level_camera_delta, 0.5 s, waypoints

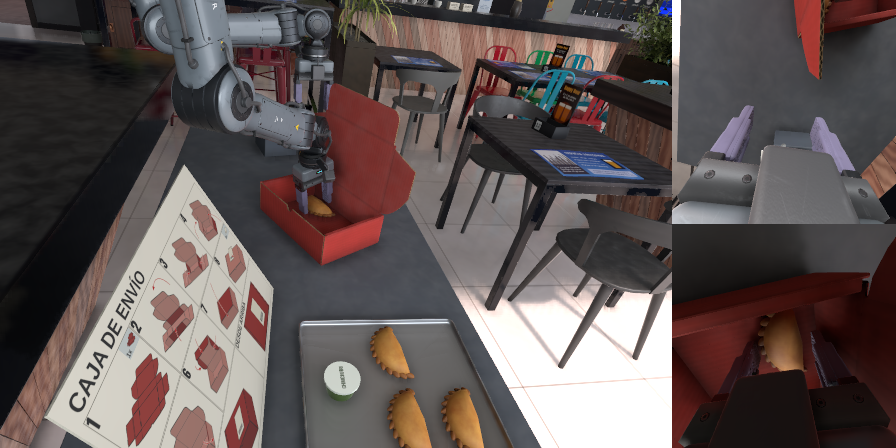R 11 542 916, 13 99 11, 77 -17 61, 66. L -24 350 1116, 5 100 -6, -95 3 -32, 74. Base. Camera 566, 7 55 83, 99 -12 0

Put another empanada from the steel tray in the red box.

R514413457 L500500500 B500500500
